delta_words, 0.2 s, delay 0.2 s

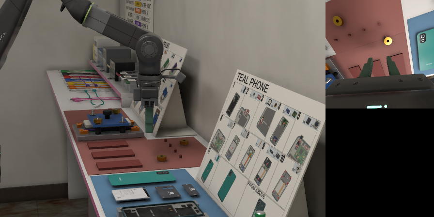R -33 406 1488, 0 100 1, 4 1 -100, 36. Base. Camera 498, 0 23 97, 100 -1 0

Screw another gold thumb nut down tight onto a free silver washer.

R right 39 down 30 near 28 ccw 13 B500500500
